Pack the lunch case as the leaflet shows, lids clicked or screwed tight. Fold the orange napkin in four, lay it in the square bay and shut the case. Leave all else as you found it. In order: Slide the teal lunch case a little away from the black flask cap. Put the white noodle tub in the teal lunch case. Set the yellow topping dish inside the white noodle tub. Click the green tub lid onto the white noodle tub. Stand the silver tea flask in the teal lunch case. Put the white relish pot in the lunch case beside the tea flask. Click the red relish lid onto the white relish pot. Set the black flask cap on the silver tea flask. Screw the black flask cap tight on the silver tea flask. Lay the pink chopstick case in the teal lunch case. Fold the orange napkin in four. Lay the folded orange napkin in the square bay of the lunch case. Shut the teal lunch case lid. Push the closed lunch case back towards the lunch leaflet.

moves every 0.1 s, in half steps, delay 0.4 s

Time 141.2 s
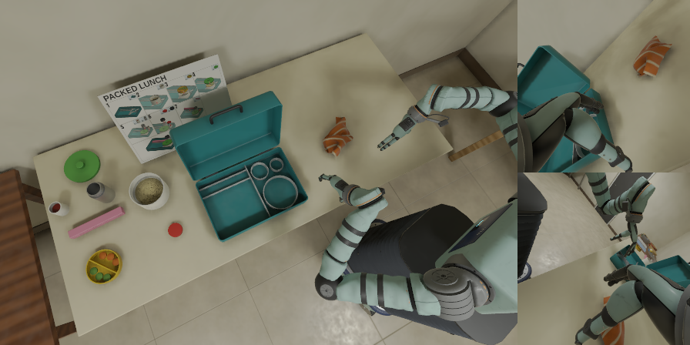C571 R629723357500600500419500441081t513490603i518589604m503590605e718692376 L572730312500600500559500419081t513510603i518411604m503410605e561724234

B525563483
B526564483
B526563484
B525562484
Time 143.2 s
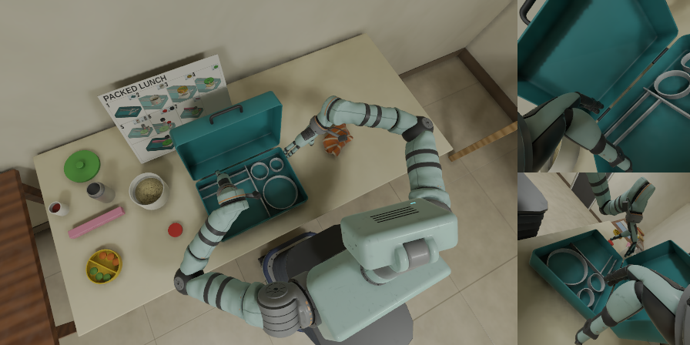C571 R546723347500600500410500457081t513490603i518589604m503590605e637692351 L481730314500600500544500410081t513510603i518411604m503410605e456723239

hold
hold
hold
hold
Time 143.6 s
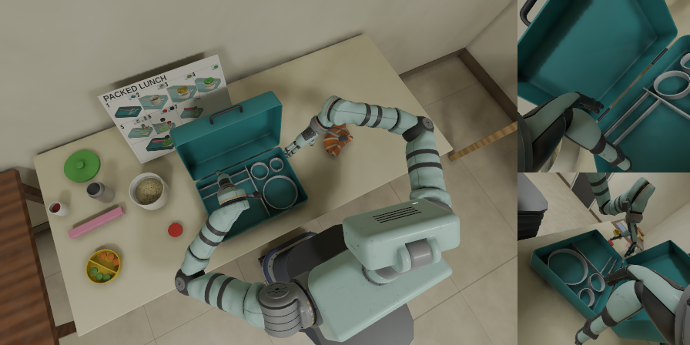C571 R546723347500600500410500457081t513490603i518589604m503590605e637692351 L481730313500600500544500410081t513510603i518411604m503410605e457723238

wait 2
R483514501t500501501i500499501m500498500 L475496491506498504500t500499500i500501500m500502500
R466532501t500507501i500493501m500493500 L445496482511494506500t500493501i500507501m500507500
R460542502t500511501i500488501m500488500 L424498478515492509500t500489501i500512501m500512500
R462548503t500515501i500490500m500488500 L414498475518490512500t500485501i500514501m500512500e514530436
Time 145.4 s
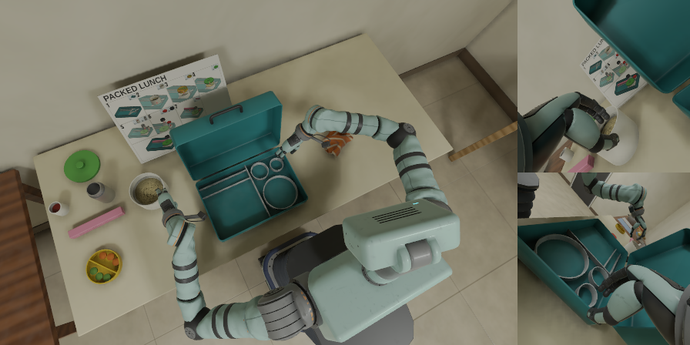C571 R536738349500600500410500457031t513517605i518561606m504561605e628701350 L429733303476592531555539426025t513478604i518442605m504439605e464734207

Rm500501501 L497496499t499506501i500496501m500500501
Rt499493502 L499496498
Lm500499500
L502496499
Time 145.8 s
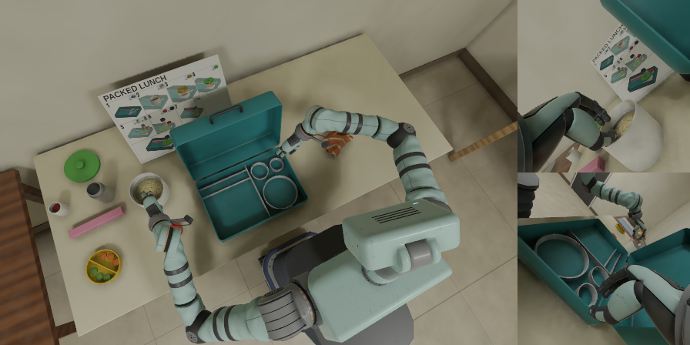C571 R536738349500600500410500457015t513527603i518553604m504556604e628701350 L418734303471588538554548431018t513474603i518445605m504443605e465735205

hold
hold
R502522499
R503544501
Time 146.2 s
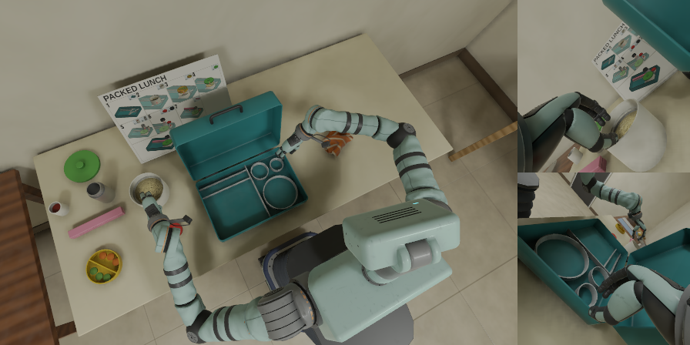C571 R536738349500600500410500457026t513520605i518559605m504558605e628701350 L417734302470588538554548431024t512479604i518442605m504442605e465735205

R503544501
R502532499
R502518499
R504510498
hold
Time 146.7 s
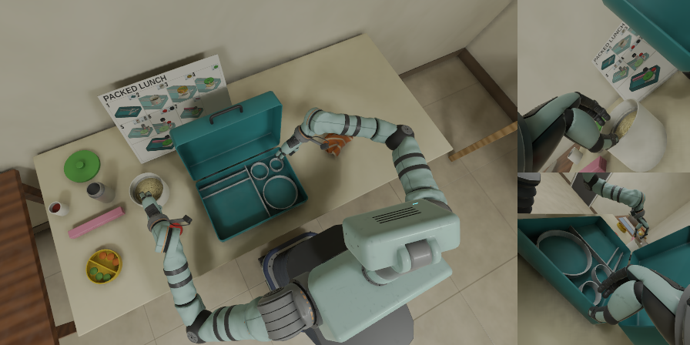C571 R536743349500600500410500457026t513520605i518559605m504558605e628704349 L417734302470588538554548431024t512479604i518442605m504442605e465735205

R502500499
hold
hold
hold
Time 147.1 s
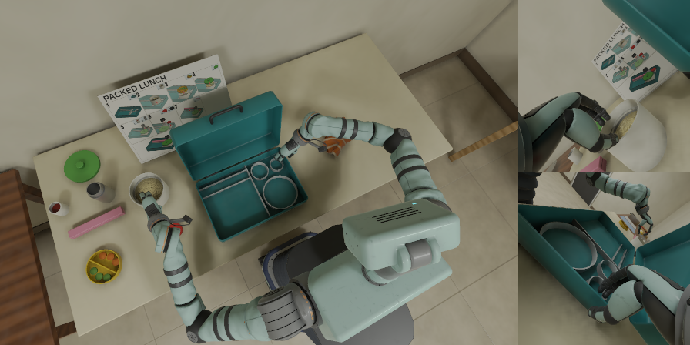C571 R536749349500600500410500457026t513520605i518559605m504558605e628707348 L417734302470588538554548431024t512479604i518442605m504442605e465735205

Rt500506500i500495500m500495500
hold
Rt500506500i500495500m500495500
Rt500505500i500495500m500494500
Rt500505500i500495500m500494500
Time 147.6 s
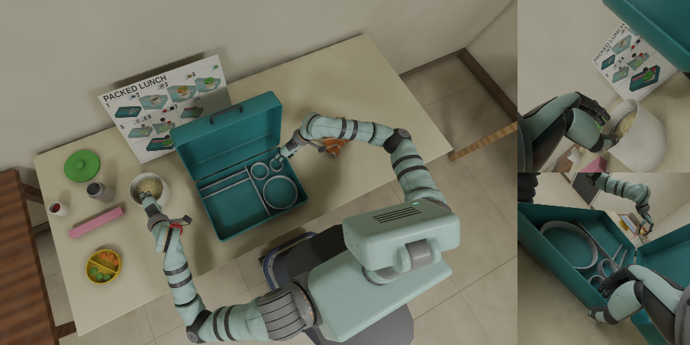C571 R536749349500600500410500457026t513520605i518558605m504558605e628708348 L417734302470588538554548431024t512479604i518442605m504442605e465735205

Rt500505500i500495500m500494500
Rt500505500i500495500m500494500
Rt500505500i500495500m500494500
Rt500500499i500494500m500495500
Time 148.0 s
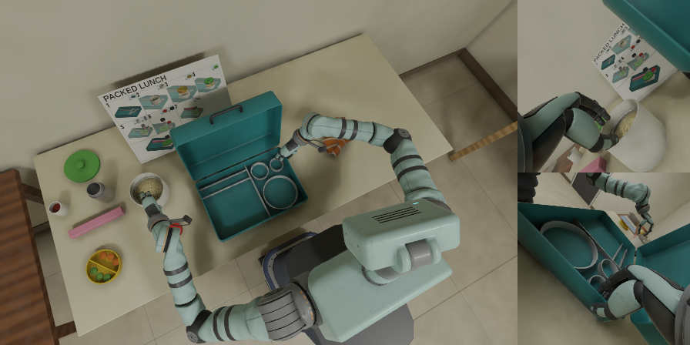C571 R536749349500600500410500457010t513528605i518551605m504550606e628708348 L417734302470588538554548431024t512479604i518442605m504442605e465735205

Rt500502499i500496500m500498499
Rt501515495i499493497m500495497
Rt503527488i499486492m501492494
Rt505534481i499481488m501489493
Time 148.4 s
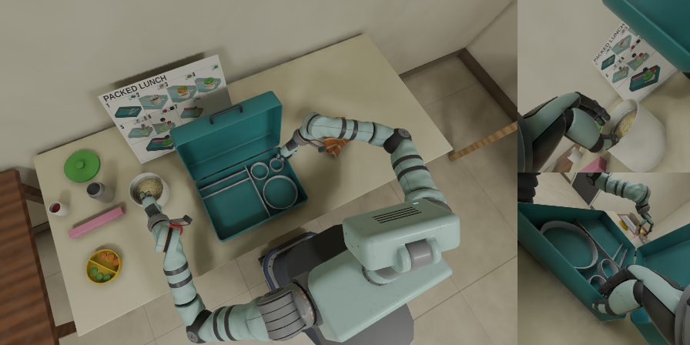C571 R536749349500600500410500457002t513531605i518546606m503545606e628708348 L417734303470588538554548431024t512479604i518442605m504442605e465735205

Rt505532482
R511496500m499488494
R527494502i500482490
R545494505t504530483i499481489m497487493
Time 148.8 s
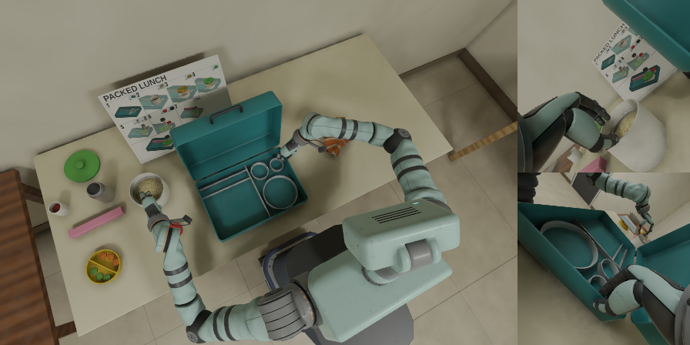C571 R536749349500600500410500457000t513533604i516544605m505544605e628708348 L417734303470588538554548431024t512479604i518442605m504442605e465735205

R560496510
R568496513
R573496513
R570494512
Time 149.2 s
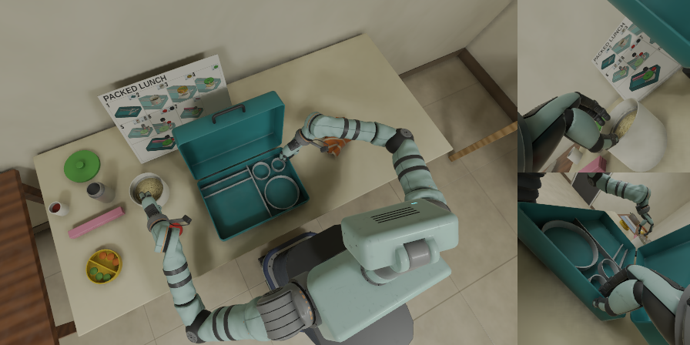C571 R539749349500600500410500457000t514534604i517544605m508545606e630707348 L417735302470588538554548431024t512479604i518442605m504442605e465735205

R563494511
R551494507500498500500
R536496504
R523496503
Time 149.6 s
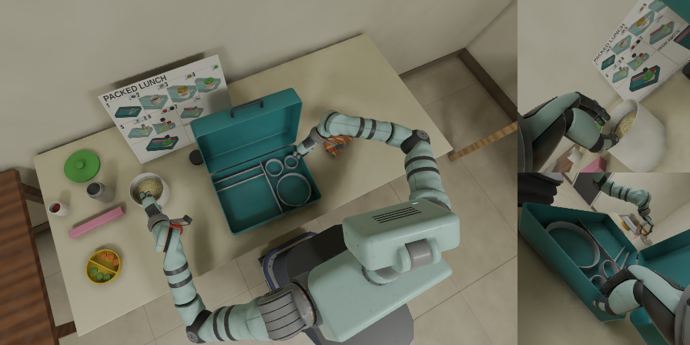C571 R556749352500600500410500457000t514535604i518545605m506545606e646706346 L417734303470588538554548431024t512479604i518442605m504442605e465735205

R514494503
Rt503529484m498486492
R506496500
hold
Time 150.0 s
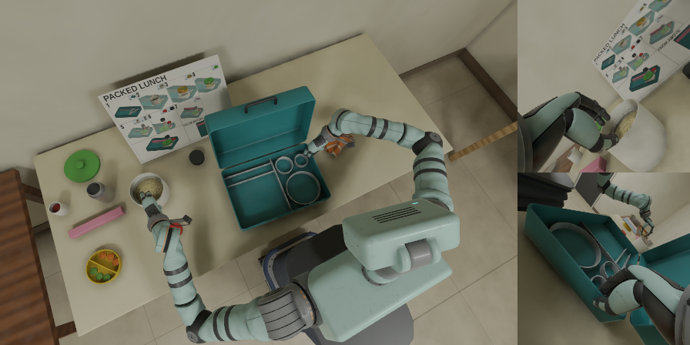C571 R563749354499600500410500456000t514535604i518545605m506545606e652705344 L417734302470588538554548431024t512479604i518442605m504442605e465735205

R504494500
hold
hold
hold
Rt501516493i499489495m499492496
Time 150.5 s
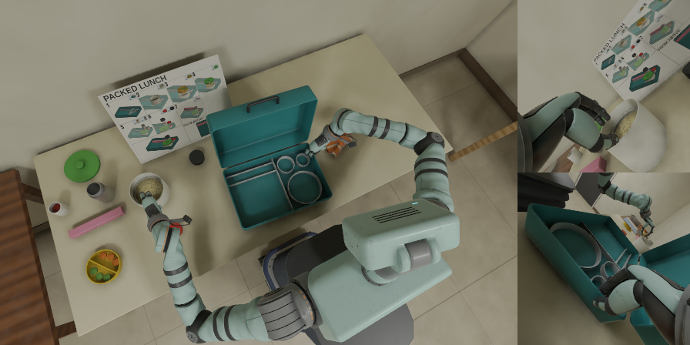C571 R564749354500600500410500456000t514535604i518545605m505545606e653705344 L417734302470588538554548431024t512479604i518442605m504442605e465735205

Rt500499500i500499500m500499500
R504492498i500501500m500501500
R504490498t500499500i500501500m500502500
R504476498t500499499i500501499m500502499
R502458499t500497499i500502499m501502499
R502448499t499491500i500508499m500509499
R501446497t499489501i499511500m499510500
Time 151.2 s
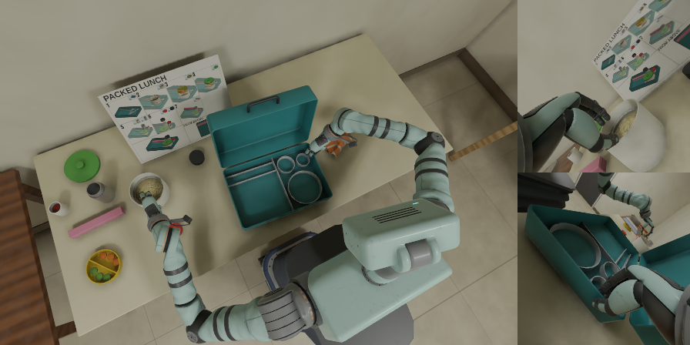C571 R564749354500600500410500456002t514533604i518548606m505547606e653704344 L417734303470588538554548431024t512479604i518442605m504442605e465735205

R502456499i499507501m498508500
R502468499
R501480497
R502490499m499500500
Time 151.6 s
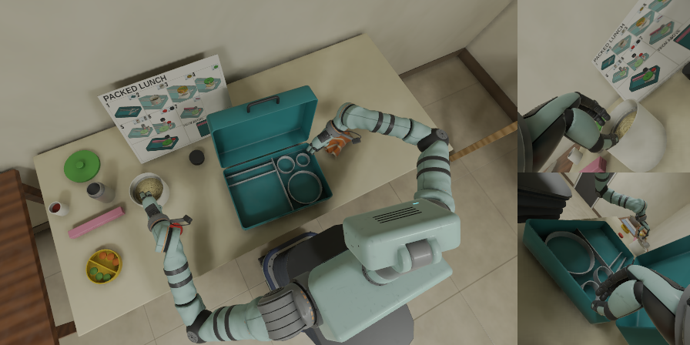C571 R564740354500600500410500456012t514528604i518553605m506552605e654700345 L417734303470588538554548431024t512479604i518442605m504442605e465735205

R502494499
R502494499
hold
hold
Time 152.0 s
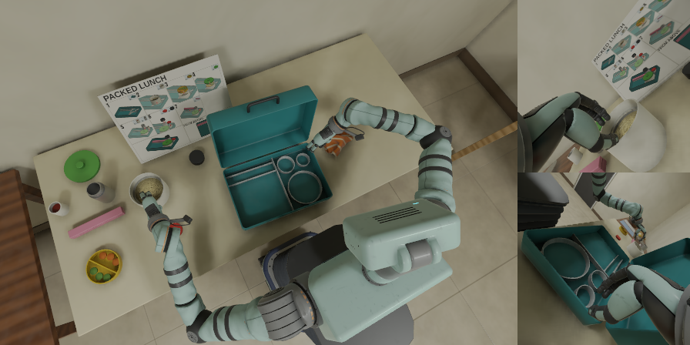C571 R564734354500600500410500456024t513521605i517558606m504558605e654696346 L417734303470588538554548431024t512479604i518442605m504442605e465735205

hold
Le491486493
L502496499e470454476
Le458426466
R501496497 Le456414468
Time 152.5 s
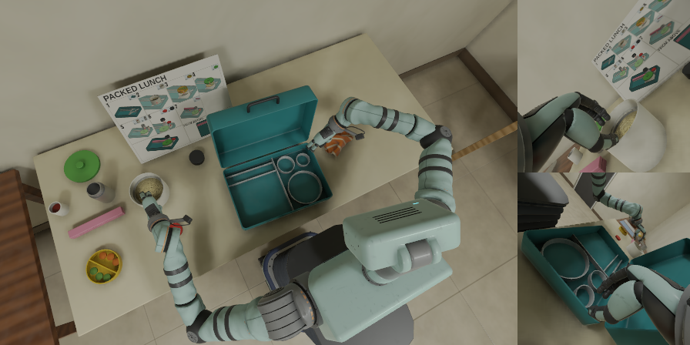C571 R564734354500600500410500456024t513521605i517558606m503558605e654696346 L417734303470588538554548431024t512479604i518442605m504442605e465735205

Le460410478
Le466412486
Le471412493
Le478428500
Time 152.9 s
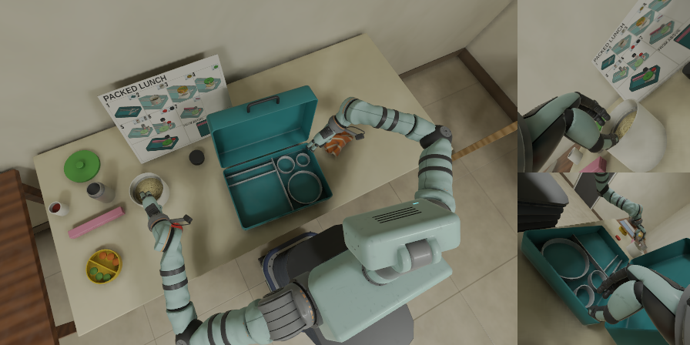C571 R564734354500600500410500456024t513521605i517558606m503558605e654696346 L417734303470587538554548431024t512479604i518442605m504442605e460726200

hold
hold
L504496498500492500500
L507496501500480500500
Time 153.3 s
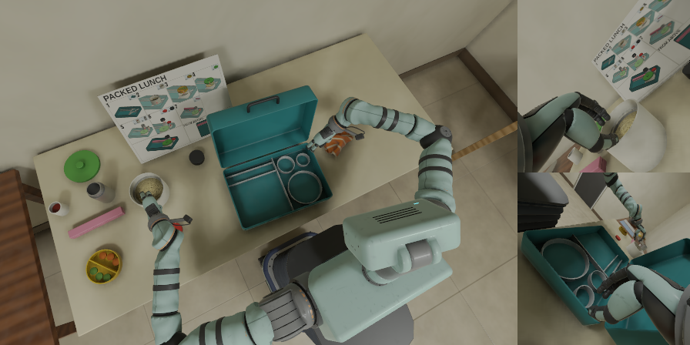C571 R564734354500600500410500456024t513521605i517558606m503558605e654696346 L417734303470587538554549431024t512479604i518442605m504442605e452703196

L511496506500474500500
R502498499 L515498509500470500500
L516498513500468500500
L517496515500470500500
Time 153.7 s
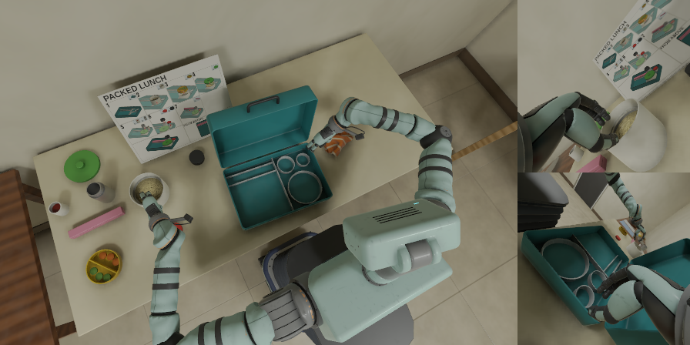C571 R564734354500600500410500456024t513521605i517558606m503558605e654696346 L417734302468588536557548434024t512479604i518442605m504442605e451703196

L514496512500478500500
L508494508501486502500e503520533
L503496503501492502500e500508522
L503496501500496500500
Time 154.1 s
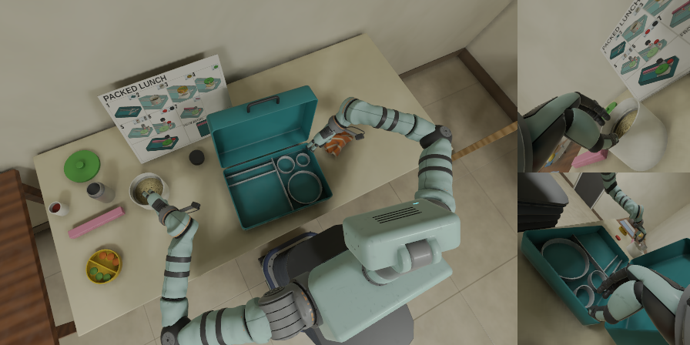C571 R564734354500600500410500456024t513521605i517558606m503558605e654696346 L420735305461588528571548449024t512479604i518442605m504442605e453714204

hold
hold
L502496499
hold
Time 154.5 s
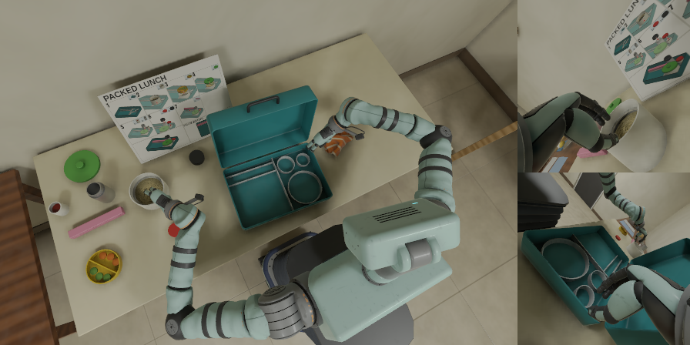C571 R564734354500600500410500456024t513521605i517558606m503558605e654696346 L421734307458587525576549456024t512479604i518442605m504442605e454719211

hold
L504520500500498500500
L504544500
L504544498
L504532498
L502518499
L501508497
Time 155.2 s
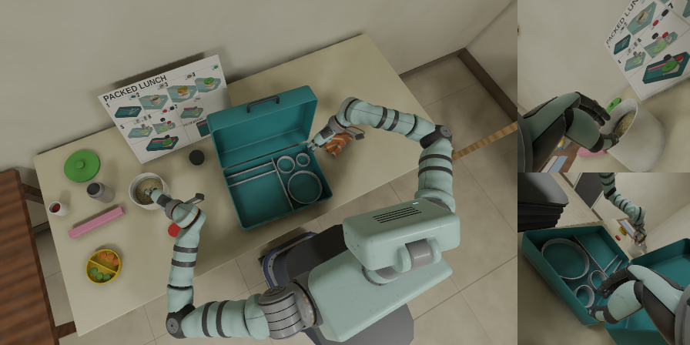C571 R564734354500600500410500456024t513521605i517558606m503558605e654696346 L422738307458588524576548457024t512479604i518442605m504442605e455722212

L501502497
hold
L502498499
hold
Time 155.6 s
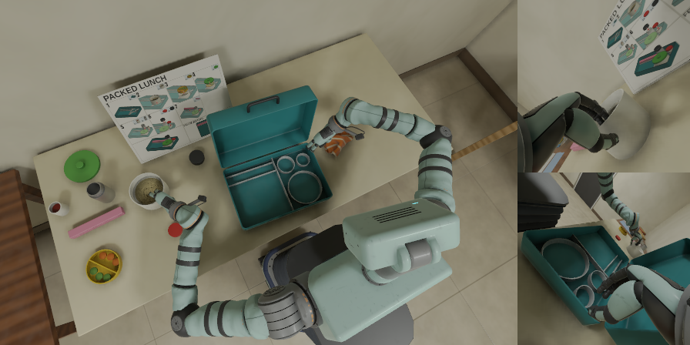C571 R564734354500600500410500456024t513521605i517558606m503558605e654696346 L422744307458588524576548457024t512479604i518442605m504442605e456724211

hold
hold
Lt500496500i500505500m500505500
hold
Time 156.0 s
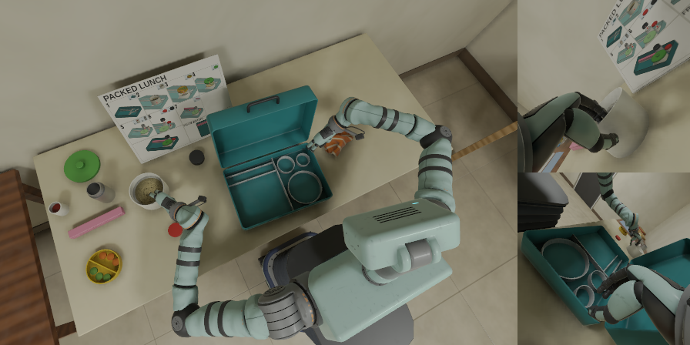C571 R564734354500600500410500456024t513521605i517558606m503558605e654696346 L422745307458588524576548457024t512479604i518442605m504442605e456725211

Lt500496500i500505500m500505500
Lt500497500i500505500m500505500
Lt500497500i500505500m500505500
Lt500497500i500506500m500505500
Lt500497500i500506500m500505500
Lt500497500i500506500m500505500
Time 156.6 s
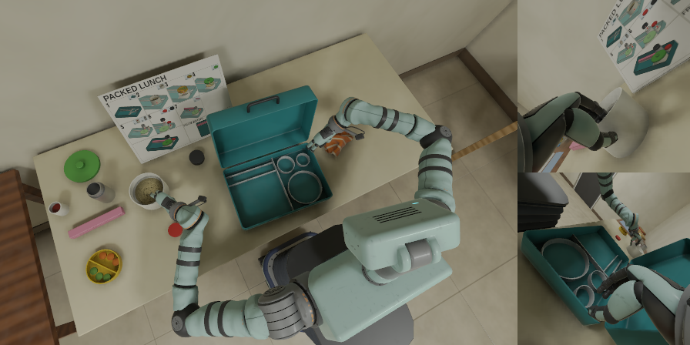C571 R564734354500600500410500456024t513521605i517558606m503558605e654696346 L422745307458588524576548457016t513475604i518447605m504447605e456725211

Lt500497501m500505500
Lt500499500i500503499m500503500
Lt501489496i499511495m500503498
Lt503477489i498518491m500506495
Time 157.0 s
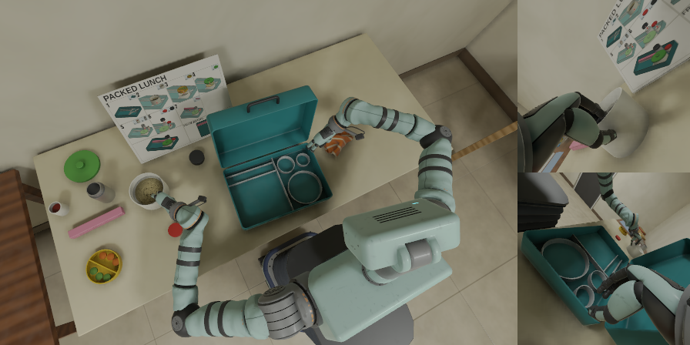C571 R564734354500600500410500456024t513521605i517558606m503558605e654696346 L422745307458588524576548457006t513472604i518453606m504453605e456725211

Lt504469483i497521488m501509493
Li498519490m501509495
L502484499501500502500m500510495
L502462499t505472485e490484506
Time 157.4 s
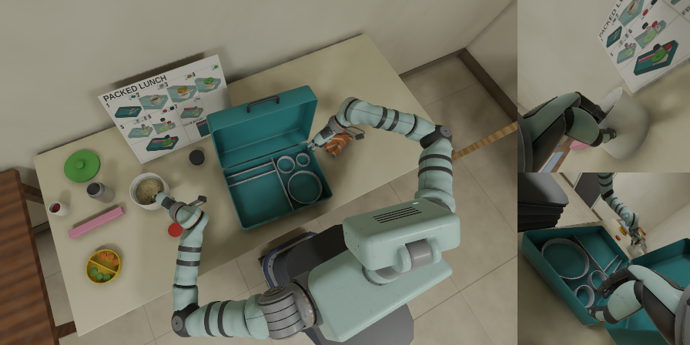C571 R564734354500600500410500456024t513521605i517558606m503558605e654696346 L422745307458588524576548457001t513470604i518457605m504456605e456725211

L501450497m500512493
L501454497
L504466498
L504478498m503509494
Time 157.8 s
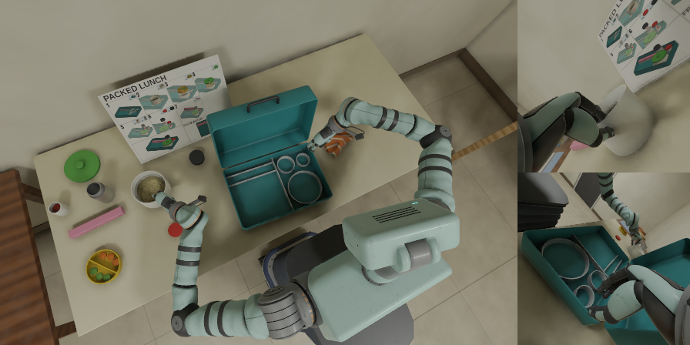C571 R564734354500600500410500456024t513521605i517558606m503558605e654696346 L422744307458588524576548457000t511468603i517459604m503455605e456725211

L502486499
hold
L501492497
hold
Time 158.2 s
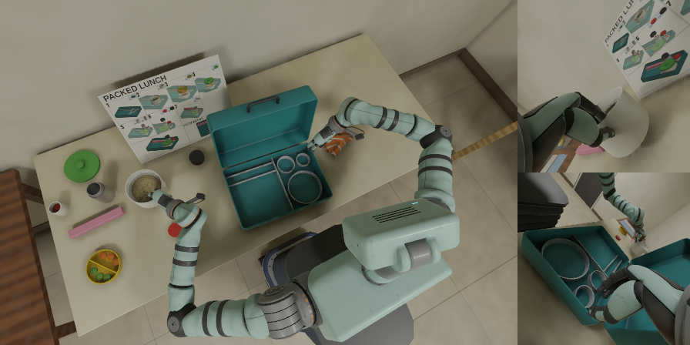C571 R564734354500600500410500456024t513521605i517558606m503558605e654696346 L422736307458588524576548457000t512469603i517459605m501457604e454721212

L503494497502500504500
hold
L504494498
Le506514508
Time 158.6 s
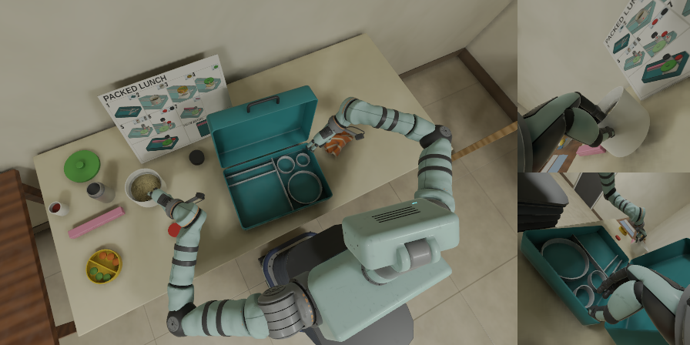C571 R564734354500600500410500456024t513521605i517558606m503558605e654696346 L421735307458588524577548457000t512468603i517459605m502456604e454721212

Le521538513
Le531554517
Le535556522
L508484494501506502500e523532508
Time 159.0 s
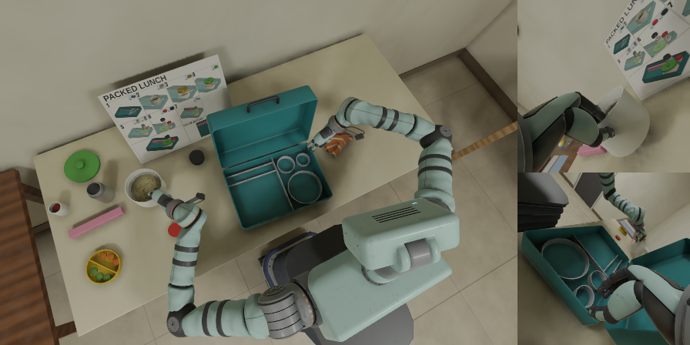C571 R564734354500600500410500456024t513521605i517558606m503558605e654696346 L422735307458587524576549457000t512468603i517459605m502456604e454721212

L518466486501518502500e500494480
L526452480501528502500
L534446477500534500500
L538442478500536500500
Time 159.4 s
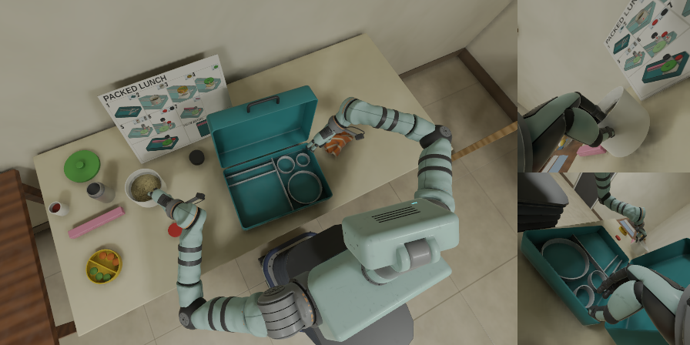C571 R564734354500600500410500456024t513521605i517558606m503558605e654696346 L422735307458588524576548456000t512469603i517459605m502456604e460731215

L539442479500538500500
L542442482500538500500
L548444484500538500500
L551446487500538500500
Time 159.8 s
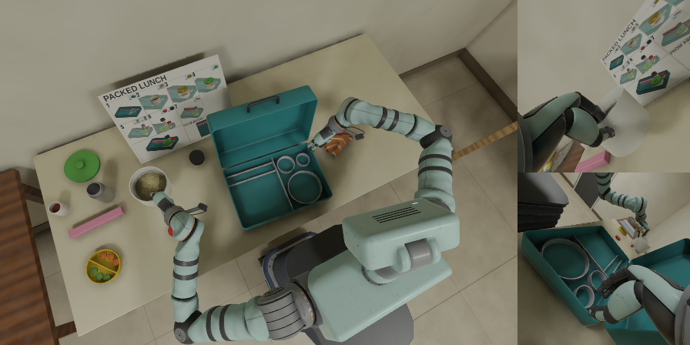C571 R564734354500600500410500456024t513521605i517558606m503558605e654696346 L428725303464588532565548441000t512469603i517459605m502456604e458726206

L552448489502538499500
L553452493502538499500
L559454497500538500500
L564460502500538500500
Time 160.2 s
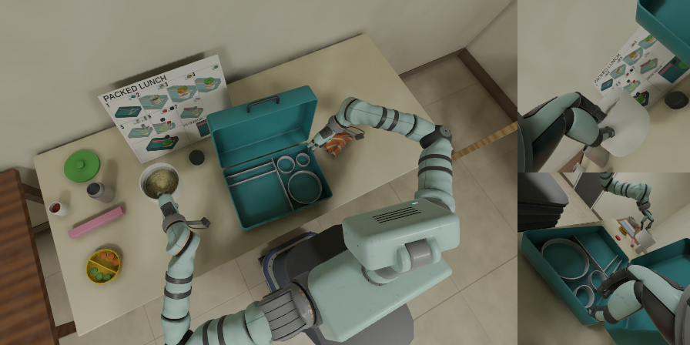C571 R564734354500600500410500456024t513521605i517558606m503558605e654696346 L439713300477588541542547423000t512468603i517459605m502456604e455712194

L566466507500538500500
L567472511501538497500e489480515
L572478516501538497500t506471484i499517491m502511494e487484525
L575482519500538500500e484482530
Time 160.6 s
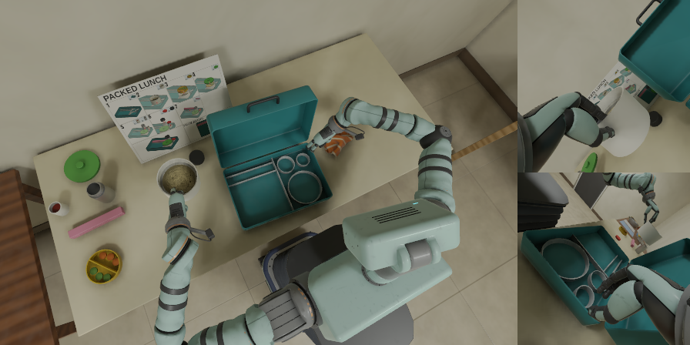C571 R564734354500600500410500456024t513521605i517558606m503558605e654696346 L450705299487588545521547414000t512468603i517459604m502456604e454705191

L576488522499538498500
L580492525501538497500
L581498527501538497500
L584502530501540497500e485510567
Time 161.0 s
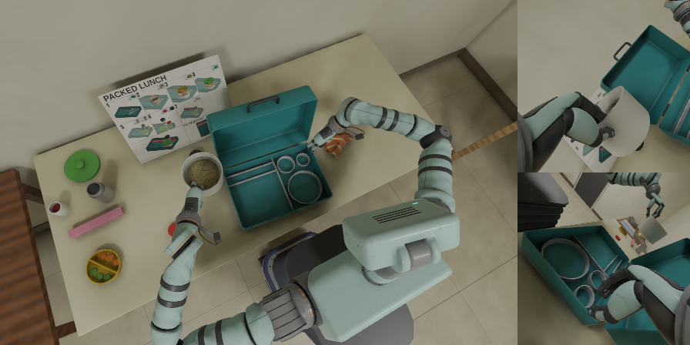C571 R564734354500600500410500456024t513521605i517558606m503558605e654696346 L465700303501589546496546411000t512468603i517459605m502456604e452700194

L587508531501540497500e488528581
L591512531499538498500e493534587
L595516530499536498500
L600520526501534497500
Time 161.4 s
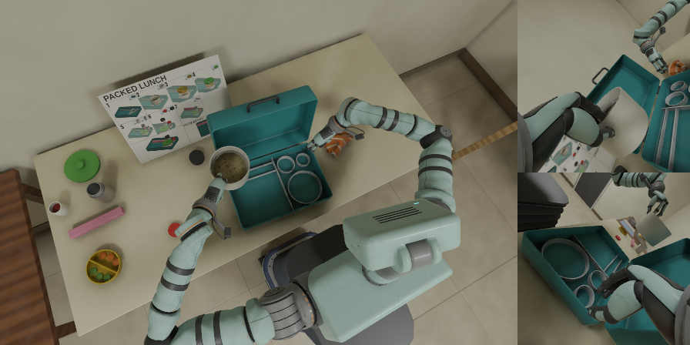C571 R564734354500600500410500456024t513521605i517558606m503558605e654696346 L483700309514589543471545416000t512468603i517458605m501457604e448695203

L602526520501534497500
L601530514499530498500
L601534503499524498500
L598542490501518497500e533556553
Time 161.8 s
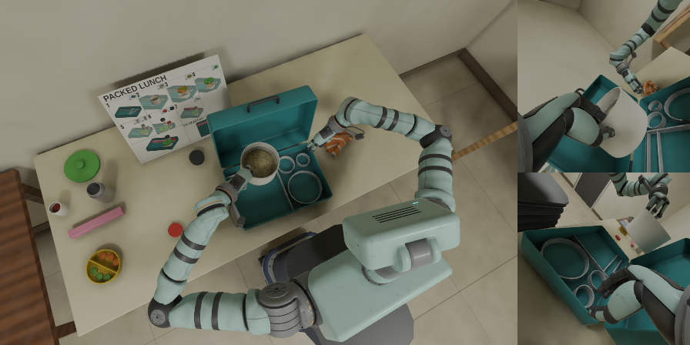C571 R564734354500600500410500456024t513521605i517558606m503558605e654696346 L504705316526590536449544427000t512468603i517458605m501457604e446701222

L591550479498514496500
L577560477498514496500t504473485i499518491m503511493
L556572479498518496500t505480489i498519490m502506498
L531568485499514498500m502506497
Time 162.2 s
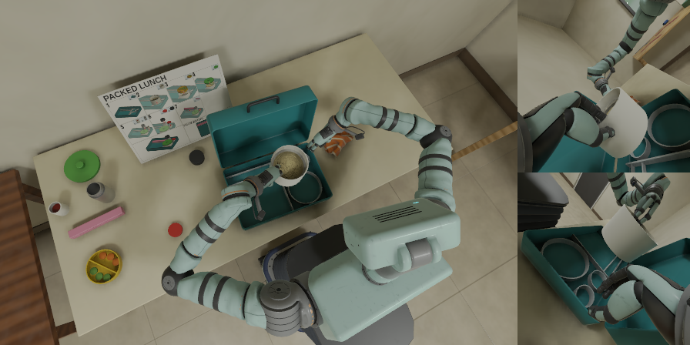C571 R564734354500600500410500456024t513521605i517558606m503558605e654696346 L526713318533590529435544438000t512468603i517458605m501457604e451710239

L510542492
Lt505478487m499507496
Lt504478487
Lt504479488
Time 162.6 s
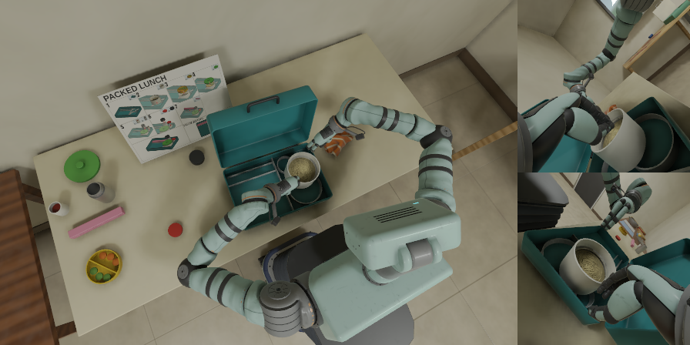C571 R565734354500600500410500456024t513521605i517558606m503558605e654696346 L541728314538589524429545446000t512461601i518461604m505460603e458723244

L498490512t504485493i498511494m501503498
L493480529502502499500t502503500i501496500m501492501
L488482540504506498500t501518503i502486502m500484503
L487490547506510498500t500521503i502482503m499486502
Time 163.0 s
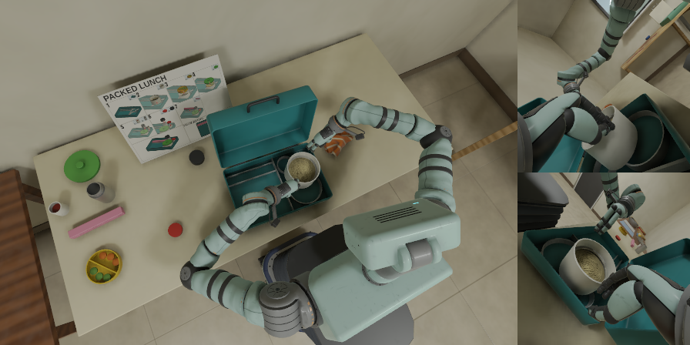C571 R564734354500600500410500456024t513521605i517558606m503558605e654696346 L541731313538589524428545447000t511460601i518463604m502461603e459726242

L489494541506510500500t500517503i501485502m500487502
L493494529506508500500t500508501i499490501
L494496516i499496499
L497498508502502499500t501501500m501499500
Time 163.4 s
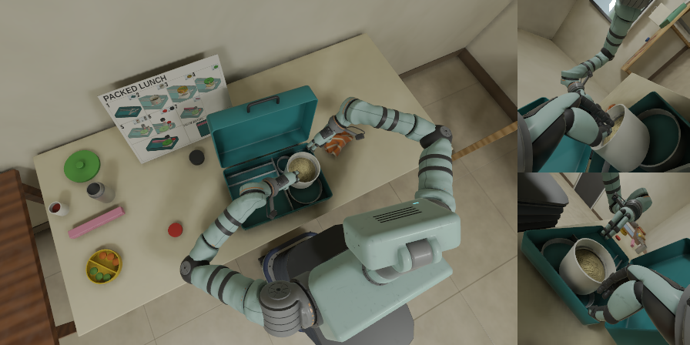C571 R564734354500600500410500456024t513521605i517558606m503558605e654696346 L539729322540588524426547451010t511472603i519451606m502448605e460724248

L499498503i499500499
Lt501500501
hold
hold
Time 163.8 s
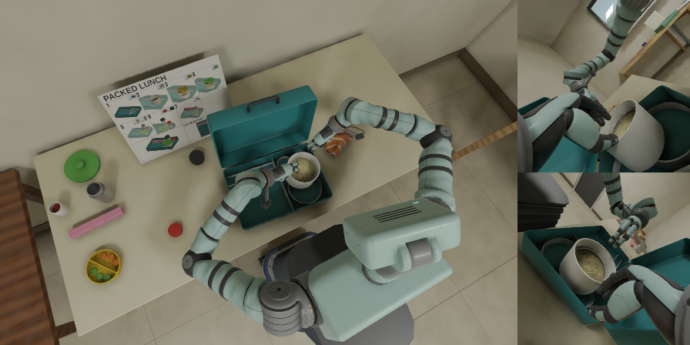C571 R564734354500600500410500456024t513521605i517558606m503558605e654696346 L538728327542587525425549455025t511479604i519442606m503442606e461724251

hold
L501520497
L501542497
L499540498
L499530498
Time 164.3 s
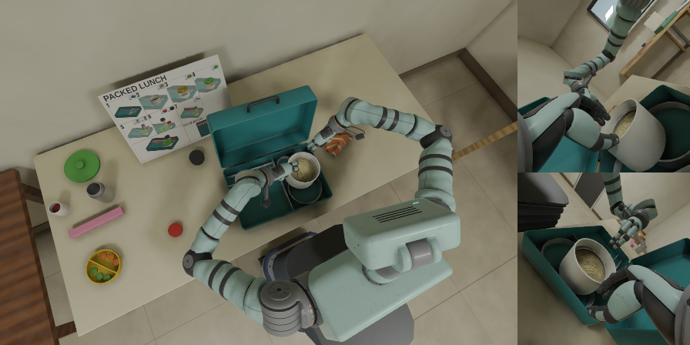C571 R564734354500600500410500456024t513521605i517558606m503558605e654696346 L538729327542587525425549456025t512480605i518442605m504442606e461724251

L501518497
L501508497
hold
L501500497
